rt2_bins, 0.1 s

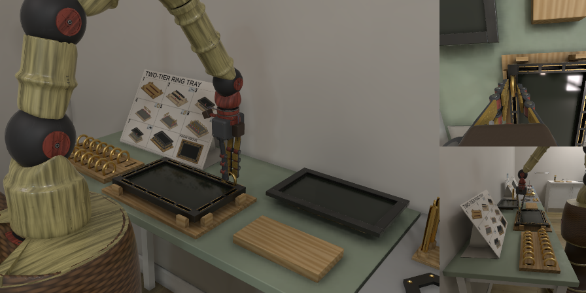R 585 3 66, 6 0 -100, -100 -7 -6, 19. Base. Camera -325 -807 635, 68 63 -37, 69 -73 2

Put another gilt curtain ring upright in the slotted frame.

0 125 134 137 128 128 134 218 128 128 128
